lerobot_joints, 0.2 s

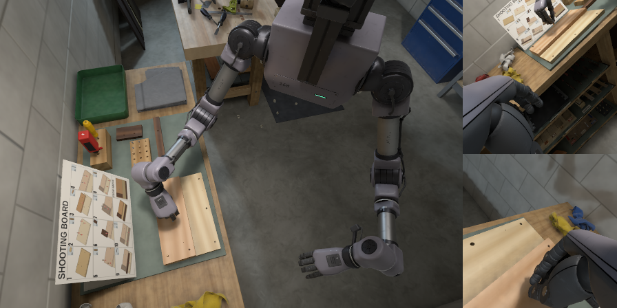R joints 18 18 86 49 -84 -56, 528 -306 104, -1 1 -100, 55 84 0, 0, tips 16 40 125, 21 54 125, 5 53 126, -12 42 56, -28 40 51. L joints 15 26 85 -121 84 117, 488 249 161, 0 0 -100, -47 88 0, 88, tips 15 5 124, 25 -98 126, 5 -98 125, -15 -99 122, -38 -94 107. Torso joints 779. Base. Camera 725 5 1109, -46 -18 -87, -40 92 2
{"right_j1.pos": 18.5, "right_j2.pos": 18.5, "right_j3.pos": 85.7, "right_j4.pos": 49.3, "right_j5.pos": -84.2, "right_j6.pos": -55.6, "right_grip.pos": 0, "right_thumb_x.pos": 15.7, "right_thumb_y.pos": 40.2, "right_thumb_z.pos": 124.6, "right_index_x.pos": 21.0, "right_index_y.pos": 53.8, "right_index_z.pos": 124.8, "right_middle_x.pos": 5.0, "right_middle_y.pos": 52.8, "right_middle_z.pos": 126.1, "right_ring_x.pos": -11.7, "right_ring_y.pos": 42.5, "right_ring_z.pos": 56.2, "right_little_x.pos": -27.6, "right_little_y.pos": 39.6, "right_little_z.pos": 51.4, "left_j1.pos": 15.0, "left_j2.pos": 26.5, "left_j3.pos": 85.2, "left_j4.pos": -120.9, "left_j5.pos": 83.8, "left_j6.pos": 117.1, "left_grip.pos": 92, "left_thumb_x.pos": 14.8, "left_thumb_y.pos": 4.9, "left_thumb_z.pos": 124.2, "left_index_x.pos": 25.2, "left_index_y.pos": -98.1, "left_index_z.pos": 125.6, "left_middle_x.pos": 5.0, "left_middle_y.pos": -98.2, "left_middle_z.pos": 125.3, "left_ring_x.pos": -15.4, "left_ring_y.pos": -98.8, "left_ring_z.pos": 121.8, "left_little_x.pos": -37.9, "left_little_y.pos": -93.5, "left_little_z.pos": 107.3, "t1.pos": 779.4, "forward.pos": 0.0, "left.pos": 0.0, "turn_left.pos": 0.0}

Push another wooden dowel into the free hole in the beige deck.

{"right_j1.pos": 23.5, "right_j2.pos": 11.0, "right_j3.pos": 80.6, "right_j4.pos": 41.1, "right_j5.pos": -83.3, "right_j6.pos": -55.0, "right_grip.pos": 0, "right_thumb_x.pos": 15.7, "right_thumb_y.pos": 48.9, "right_thumb_z.pos": 121.8, "right_index_x.pos": 21.0, "right_index_y.pos": 50.8, "right_index_z.pos": 123.7, "right_middle_x.pos": 5.0, "right_middle_y.pos": 46.8, "right_middle_z.pos": 123.1, "right_ring_x.pos": -11.7, "right_ring_y.pos": 42.5, "right_ring_z.pos": 56.1, "right_little_x.pos": -27.6, "right_little_y.pos": 39.7, "right_little_z.pos": 51.4, "left_j1.pos": 15.0, "left_j2.pos": 26.5, "left_j3.pos": 85.1, "left_j4.pos": -120.8, "left_j5.pos": 83.8, "left_j6.pos": 117.0, "left_grip.pos": 92, "left_thumb_x.pos": 15.4, "left_thumb_y.pos": 4.3, "left_thumb_z.pos": 124.6, "left_index_x.pos": 24.8, "left_index_y.pos": -97.6, "left_index_z.pos": 125.6, "left_middle_x.pos": 5.0, "left_middle_y.pos": -98.4, "left_middle_z.pos": 125.7, "left_ring_x.pos": -15.0, "left_ring_y.pos": -98.5, "left_ring_z.pos": 121.7, "left_little_x.pos": -38.6, "left_little_y.pos": -96.2, "left_little_z.pos": 105.9, "t1.pos": 779.4, "forward.pos": -0.1, "left.pos": 0.0, "turn_left.pos": 0.0}
